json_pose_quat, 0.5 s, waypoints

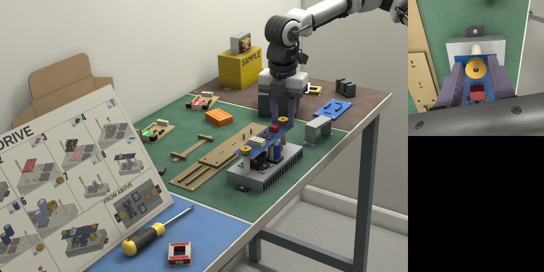R 544 265 102, 0 0 -100, -84 -55 0, 32. Base. Camera -439 995 697, 79 -41 -46, -49 -87 -7
{"arm": {"position": [0.544, 0.265, 0.102], "rotation": [0.000, 0.879, -0.476, 0.000], "gripper": 0.032}, "base": [0.000, 0.000, 0.000]}

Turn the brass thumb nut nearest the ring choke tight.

{"arm": {"rotation": [0.000, 0.999, -0.035, 0.000]}}
